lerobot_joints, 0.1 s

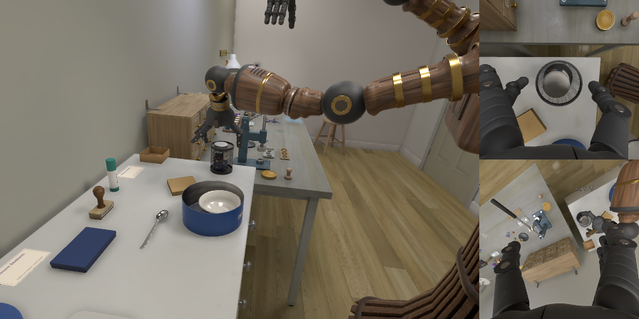R joints 110 -22 8 8 -116 -66, 666 27 1348, 0 0 -100, 0 100 0, 126, tips 0 -75 145, 23 74 147, 0 74 147, -23 74 147. L joints 60 3 37 -157 90 -161, 768 191 960, 13 -35 -93, -94 -35 0, 99, tips 0 59 145, 23 -99 133, 0 -58 147, -23 -98 133. Torso joints 805. Camera 297 906 1274, 45 -80 -40, -86 -51 7
{"right_j1.pos": 109.6, "right_j2.pos": -22.1, "right_j3.pos": 8.1, "right_j4.pos": 8.1, "right_j5.pos": -116.0, "right_j6.pos": -65.6, "right_grip.pos": 100, "right_thumb_x.pos": 0.0, "right_thumb_y.pos": -75.3, "right_thumb_z.pos": 145.1, "right_index_x.pos": 23.0, "right_index_y.pos": 73.6, "right_index_z.pos": 146.7, "right_middle_x.pos": 0.0, "right_middle_y.pos": 73.6, "right_middle_z.pos": 146.7, "right_ring_x.pos": -23.0, "right_ring_y.pos": 73.6, "right_ring_z.pos": 146.7, "left_j1.pos": 60.0, "left_j2.pos": 3.3, "left_j3.pos": 36.9, "left_j4.pos": -157.4, "left_j5.pos": 89.9, "left_j6.pos": -161.0, "left_grip.pos": 79, "left_thumb_x.pos": 0.0, "left_thumb_y.pos": 58.7, "left_thumb_z.pos": 145.2, "left_index_x.pos": 23.0, "left_index_y.pos": -98.8, "left_index_z.pos": 132.5, "left_middle_x.pos": 0.0, "left_middle_y.pos": -58.1, "left_middle_z.pos": 146.5, "left_ring_x.pos": -23.0, "left_ring_y.pos": -98.4, "left_ring_z.pos": 133.0, "t1.pos": 804.5}

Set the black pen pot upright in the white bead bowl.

{"right_j1.pos": 112.2, "right_j2.pos": -22.0, "right_j3.pos": 3.4, "right_j4.pos": 8.9, "right_j5.pos": -113.8, "right_j6.pos": -65.9, "right_grip.pos": 100, "right_thumb_x.pos": 0.0, "right_thumb_y.pos": -75.3, "right_thumb_z.pos": 145.1, "right_index_x.pos": 23.0, "right_index_y.pos": 73.6, "right_index_z.pos": 146.8, "right_middle_x.pos": 0.0, "right_middle_y.pos": 73.6, "right_middle_z.pos": 146.8, "right_ring_x.pos": -23.0, "right_ring_y.pos": 73.6, "right_ring_z.pos": 146.8, "left_j1.pos": 59.6, "left_j2.pos": 3.3, "left_j3.pos": 36.0, "left_j4.pos": -157.3, "left_j5.pos": 88.7, "left_j6.pos": -161.5, "left_grip.pos": 79, "left_thumb_x.pos": 0.0, "left_thumb_y.pos": 59.5, "left_thumb_z.pos": 145.1, "left_index_x.pos": 23.0, "left_index_y.pos": -103.0, "left_index_z.pos": 128.4, "left_middle_x.pos": 0.0, "left_middle_y.pos": -58.4, "left_middle_z.pos": 146.4, "left_ring_x.pos": -23.0, "left_ring_y.pos": -102.0, "left_ring_z.pos": 129.5, "t1.pos": 803.6}
